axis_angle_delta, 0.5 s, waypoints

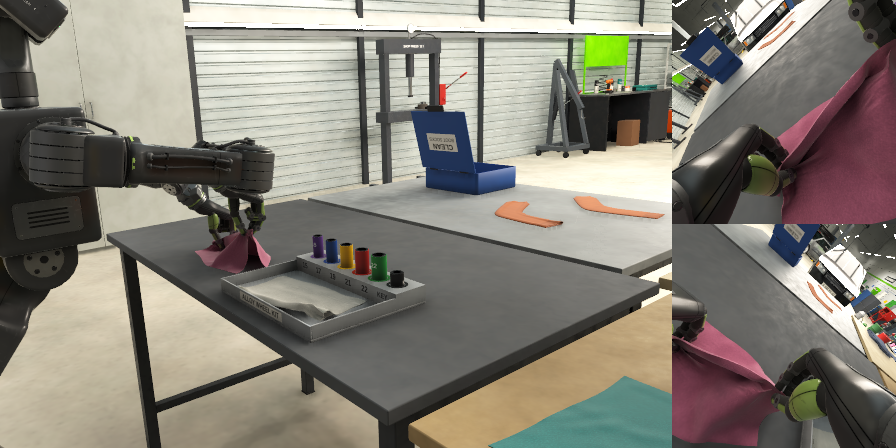R 491 74 95, 1 0 -100, 100 -3 1, 0, tips 19 38 125, 21 54 124, 4 52 123, -10 40 66, -21 39 59. L 506 259 19, 3 -1 -100, -99 10 -3, 0, tips 19 -39 125, 21 -55 125, 4 -52 123, -10 -40 66, -21 -39 60. Base. Camera -140 -1215 439, 56 80 -23, 81 -58 -5

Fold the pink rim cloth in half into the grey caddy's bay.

right position: 0.0 0.0 0.0; gripper: 0.0; thumb: 0.0 0.4 -0.1; index: 0.0 -0.5 -0.2; middle: 0.0 -0.2 -0.1; ring: 0.0 0.0 0.0; little: 0.0 0.0 0.0
left position: -0.1 1.4 4.8; rotation: -0.06 0.00 1.00 1.4; thumb: -0.1 -0.3 -0.1; index: 0.0 0.6 -0.2; middle: 0.0 0.2 -0.1; ring: 0.0 0.0 -0.1; little: 0.0 0.0 -0.1
base: 0.0 0.0 0.0
